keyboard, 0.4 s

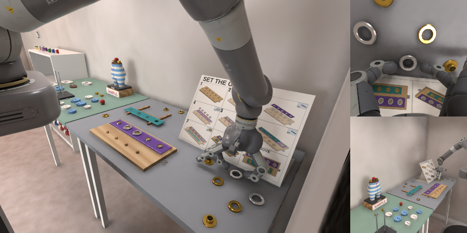R 209 419 486, 0 100 0, -79 0 62, 47, tips 0 -37 158, 30 125 157, 0 34 160, -30 125 157. Camera 435, 1 41 91, 100 -1 0

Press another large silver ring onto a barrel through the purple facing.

> f11
